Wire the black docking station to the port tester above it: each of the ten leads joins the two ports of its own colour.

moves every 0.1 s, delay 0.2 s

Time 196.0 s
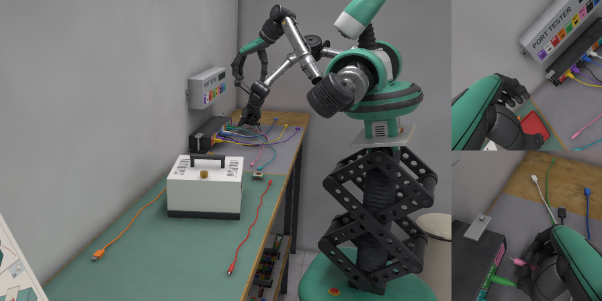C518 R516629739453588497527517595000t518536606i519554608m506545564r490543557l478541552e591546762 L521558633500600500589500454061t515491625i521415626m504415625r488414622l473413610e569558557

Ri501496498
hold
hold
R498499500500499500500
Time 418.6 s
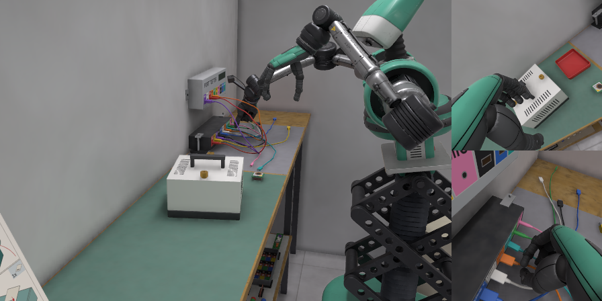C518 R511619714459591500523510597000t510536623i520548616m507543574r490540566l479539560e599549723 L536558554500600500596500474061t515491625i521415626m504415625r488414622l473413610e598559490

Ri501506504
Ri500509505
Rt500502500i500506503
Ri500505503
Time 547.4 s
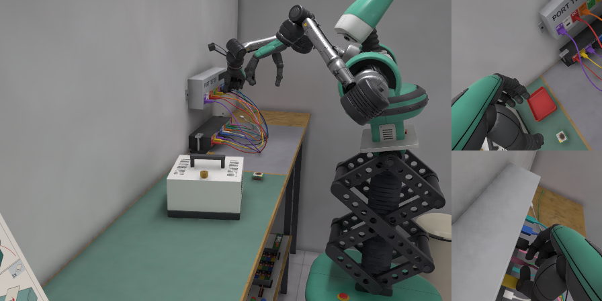C518 R501587718472596504532506595005t518533607i518561608m507543573r490540565l479539559e579533734 L530558611500600500595500469061t515491625i521415626m504415625r488414622l473413610e588559544

R509488498506500507500
R507493498505499505500
R503497499503499503500
hold
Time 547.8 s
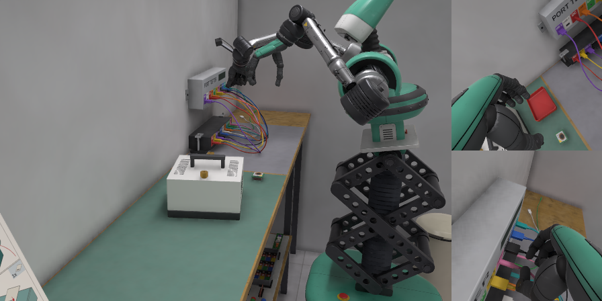C518 R504582717464593511531501595004t518533607i518561608m507543574r490540566l478539559e581528736 L530558611500600500595500469061t515491625i521415626m504415625r488414622l473413610e588559544

hold
hold
R501501503499500498500
R501501508497500497500
R501503516495500494500
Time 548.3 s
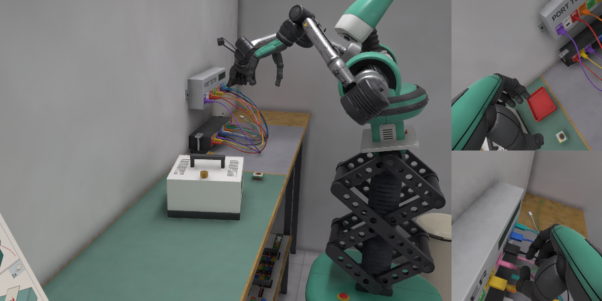C518 R504582717463592512530500595003t518533607i518561608m507543574r490540566l478539559e582528736 L530558611500600500595500469061t515491625i521415626m504415625r488414622l473413610e588559544

R502505520493499492500
R501508518494499493500
R500511511497500496500
R499512504499500498500
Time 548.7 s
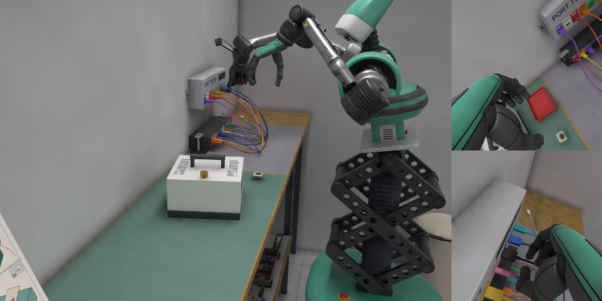C518 R505584723471596504530505595003t518533607i518561608m507543574r490540566l478539559e583530741 L530558611500600500595500469061t515491625i521415626m504415625r488414622l473413610e588559544

R499509501
R499505500
hold
hold
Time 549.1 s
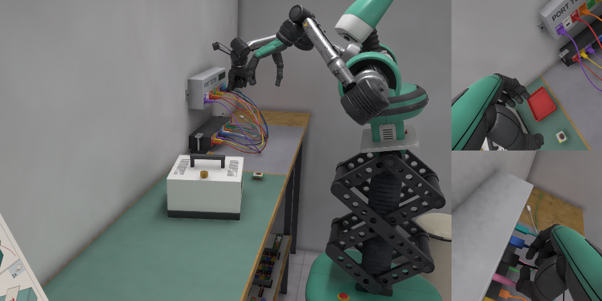C518 R504588725474596502530506595003t518533607i518561608m507543574r490540566l478539559e582532742 L530558611500600500595500469061t515491625i521415626m504415625r488414622l473413610e588559544

hold
R498500501499500501500t500502500i501497500
R496500502498500501500t500504500i501495500
R496500502
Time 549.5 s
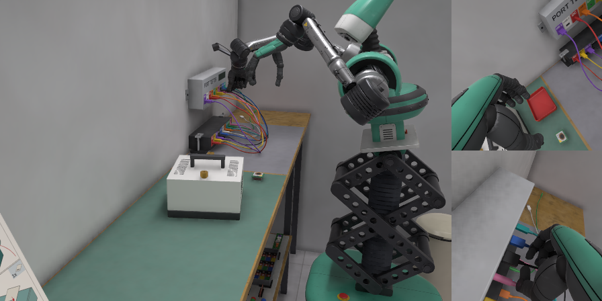C518 R504589725473596502530506595003t518534607i518560608m507543574r490540566l478539559e582532742 L530558611500600500595500469061t515491625i521415626m504415625r488414622l473413610e588559544

R497500501499500500500i500495500
R496501500t500502500i500495500
R495500501500501501500i500495500
R494500502t501502500i500499500
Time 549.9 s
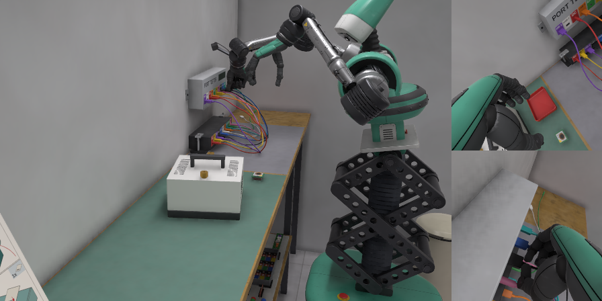C518 R503589726473596500530508595000t517537606i519554608m507543574r490540566l478539559e581532742 L530558611500600500595500469061t515491625i521415626m504415625r488414622l473413610e588559544

R492500502500501501500t501504500
R492501502t501505500i500500499
Rt501502500i500498499
Rt502502498i501494497r500500499
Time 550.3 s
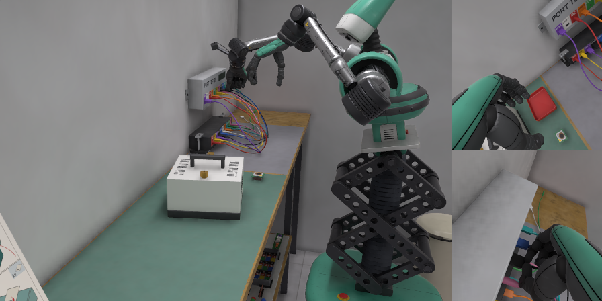C518 R502588725472596501531508595000t516540607i518556609m507543574r490540566l478539559e581533741 L531558611500600500595500469061t515491625i521415626m504415625r488414622l473413610e588559544

Rt502505496i502490495m500500497r500500497l501500497
Ri502492495m500500498r500500498l501500498
R497500502500499500500t500503499i500498499m500500499r500500501l500500499
R501500501500499499500t500500501i500501500m500500502l500500502
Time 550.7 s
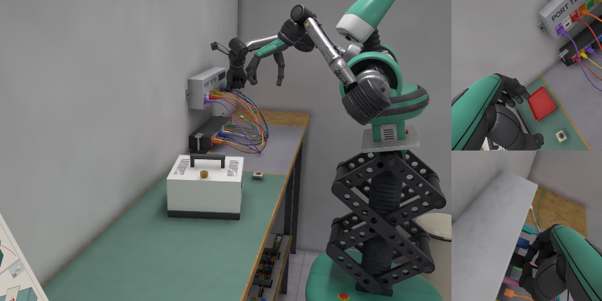C518 R502588725472596501531508595000t516539606i519555609m507543572r490540564l479539557e581533741 L531558611500600500595500469061t515491625i521415626m504415625r488414622l473413610e588559544

R503501501t500499500i500502500
R504501501t500498500i500503500l500500501
Rt500497500i499504501
Rt500494501i499507501
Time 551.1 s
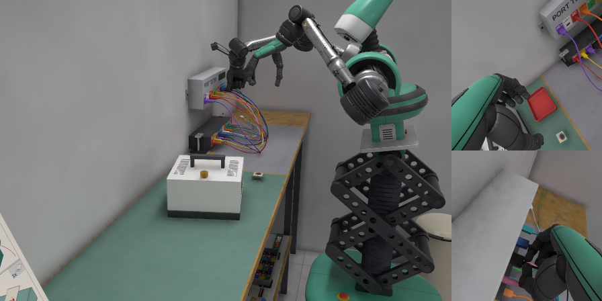C518 R503589725473596501530508595000t516538607i519556608m507543574r490540566l479539559e581532742 L530558611500600500595500469061t515491625i521415626m504415625r488414622l473413610e588559544

R501500500t501495500i499506500
Ri499505500
R500500500t501498499i499505499
R501495501
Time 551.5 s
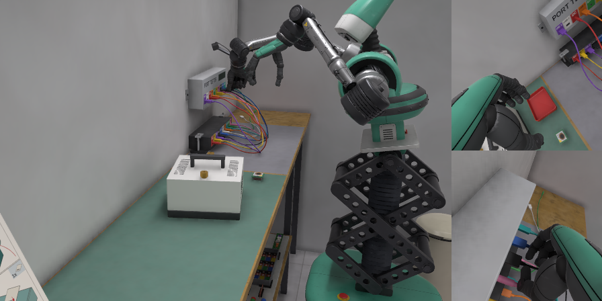C518 R504588725473596501530508595004t517533607i518561608m507543574r490540566l478539559e582532742 L530558611500600500595500469061t515491625i521415626m504415625r488414622l473413610e588559544

R503489501i499504500
R506485505500501501500i500501500
R511484511501502502500i500498500
R518487524502505503500i500497500e516485520
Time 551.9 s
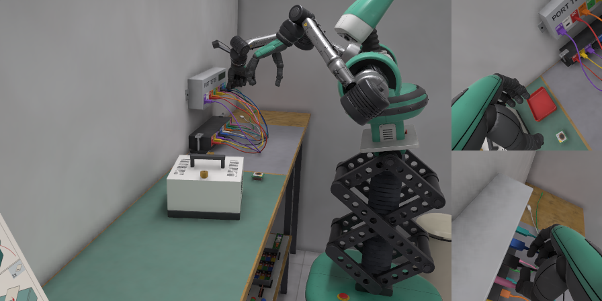C518 R505585726473596501531508595007t517532606i517565608m507543574r490540566l478539559e583530743 L530558611500600500595500469061t515491625i521415626m504415625r488414622l473413610e588559544

R525492536502508504500e522487530
R528496543503510505500
R529499545503511505500
R525504546503512504500
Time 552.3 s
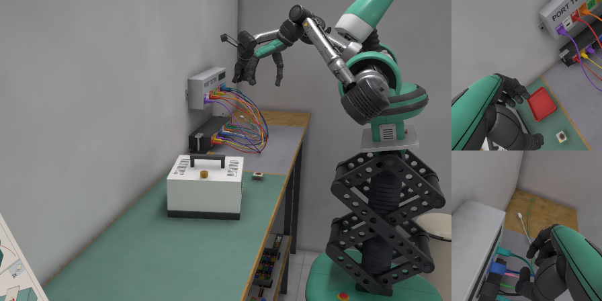C518 R514581739467594507540507592006t518532606i518563608m507543574r490540566l478539559e591525755 L530558611500600500595500469061t515491625i521415626m504415625r488414622l473413610e588559544

R520511546503512503500
R513520546502511502500
R507527544501511502500
R504531544501511501500
